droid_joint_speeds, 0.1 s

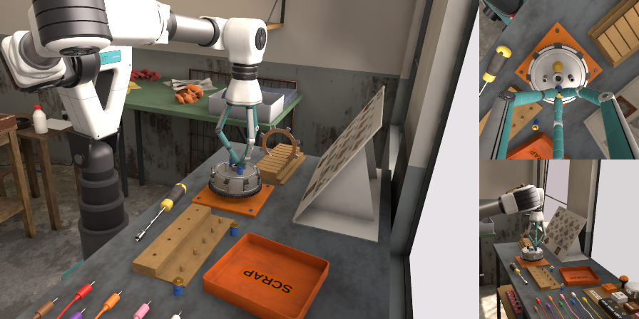R joints 118 29 -101 117 107 -82 67, 509 -26 113, 1 0 -100, 95 30 1, 6, tips 0 -9 198, 8 4 199, -10 4 199. Torso joints 290. Base. Camera 848 -803 482, -37 84 -40, 91 42 4

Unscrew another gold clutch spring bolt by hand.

[-0.17, 0.04, 0.14, 0.08, -0.18, -0.09, -2.17, 1.00, 0.000, 0.000, 0.000, 0.000, 0.000, 0.000, 0.000, 0.000, 0.000, 0.013, 0.000, 0.000, 0.00]
